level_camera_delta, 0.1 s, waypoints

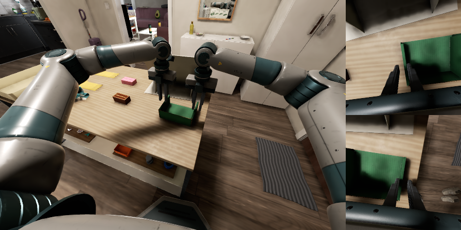R 126 410 449, 2 100 -1, 93 -2 -37, 24. L -54 409 521, -2 100 1, 93 2 -37, 24. Base. Camera 495, 0 72 69, 100 0 0

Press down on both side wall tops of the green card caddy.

R504516498499500498500 L495521501500500502499 B500500500
